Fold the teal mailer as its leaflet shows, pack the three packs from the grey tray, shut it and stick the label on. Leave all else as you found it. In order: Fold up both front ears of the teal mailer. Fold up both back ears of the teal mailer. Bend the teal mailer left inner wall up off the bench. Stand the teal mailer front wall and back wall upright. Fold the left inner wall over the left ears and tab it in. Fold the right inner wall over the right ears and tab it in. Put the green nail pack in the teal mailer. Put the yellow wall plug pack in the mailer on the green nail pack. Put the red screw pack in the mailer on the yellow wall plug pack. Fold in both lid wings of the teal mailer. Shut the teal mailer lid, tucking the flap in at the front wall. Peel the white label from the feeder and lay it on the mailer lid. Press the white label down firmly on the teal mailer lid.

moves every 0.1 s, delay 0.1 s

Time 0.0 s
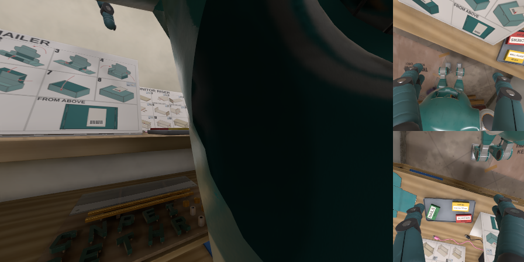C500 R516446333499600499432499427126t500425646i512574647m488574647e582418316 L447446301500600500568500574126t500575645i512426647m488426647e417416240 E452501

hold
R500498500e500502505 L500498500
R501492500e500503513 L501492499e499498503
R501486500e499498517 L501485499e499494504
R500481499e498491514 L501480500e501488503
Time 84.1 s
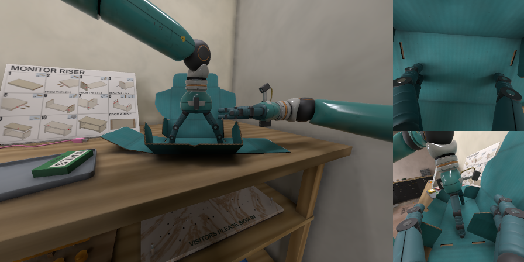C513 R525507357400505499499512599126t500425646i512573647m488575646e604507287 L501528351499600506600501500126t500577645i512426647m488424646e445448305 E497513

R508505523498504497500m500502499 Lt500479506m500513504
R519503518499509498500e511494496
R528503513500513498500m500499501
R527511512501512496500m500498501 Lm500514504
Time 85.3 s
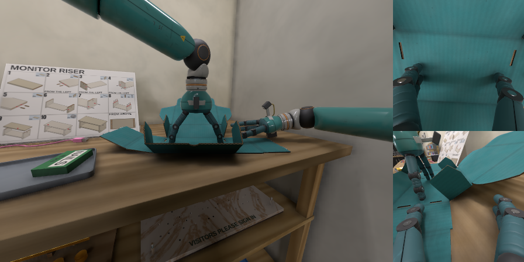C513 R540526374405525517518500598126t500425646i512573647m488575646e602504290 L501528351499600506600501500126t500576645i512426647m488424646e445448305 E497513

Lt500476507i500503501m500517506
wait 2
R500502502 Lm500517506
Lt500475507m500518506
R500502502
hold
R500502502
Lm500519505
R497502503500498500500 Li500502501
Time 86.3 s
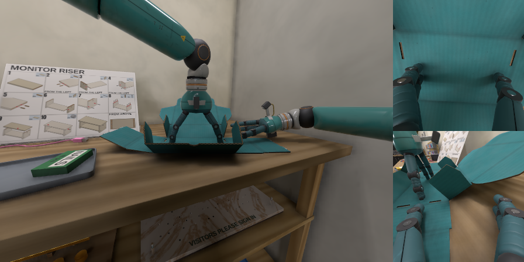C513 R540526374405525517518500598126t500425646i512573647m488575646e602504290 L501528351499600506600501500126t500576645i512426647m488425646e445448305 E497513

R492502503500494500500
R487501502500490501500 Lt500474508
R485498500500488501500
R486496495500487502500 Lm500519506
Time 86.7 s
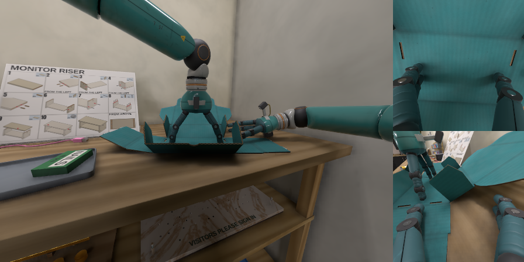C513 R536526374403524507507500600126t500425646i512573647m488575646e593501297 L501528351499600506600501500126t500576645i512426647m488425646e445448305 E497513

R488494490500488502500
R489497487502489501500 Lt500475507
R489502485503489500500
R490504484502489499500 Li500501500
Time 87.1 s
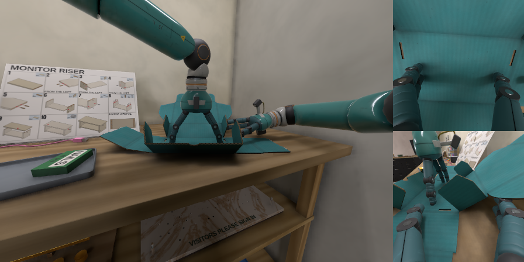C513 R531524368403522490489497599126t500425646i512574646m488575646e587499301 L501528351499600506600501501126t500576646i512426647m488425646e444448305 E497513

R492504483500489499500 Lm500520505
R496504484498490499500 Lt500476506
R498503487498492499500
R499502493498495500500i500496502 Lm500520506
